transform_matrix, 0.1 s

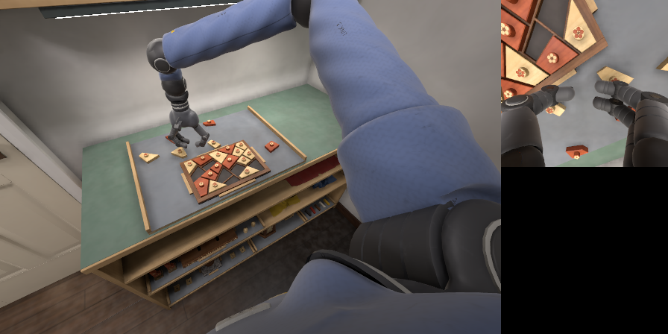R 807 -157 891, -1 0 -100, 61 79 -1, 29, tips 0 -27 159, 15 25 160, -15 25 160. Base. Camera 126 -46 1433, 59 -35 -73, -51 -86 0
matrix: -0.793 0.609 -0.012 0.807 0.609 0.793 -0.004 -0.157 0.007 -0.011 -1.000 0.891; gripper: 0.029; thumb: 0.000 -0.027 0.159; index: 0.015 0.025 0.160; middle: -0.015 0.025 0.160
base: 0.000 0.000 0.000

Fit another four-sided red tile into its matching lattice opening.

matrix: -0.809 0.588 0.007 0.872 0.588 0.809 -0.005 -0.135 -0.008 0.000 -1.000 0.891; gripper: 0.030
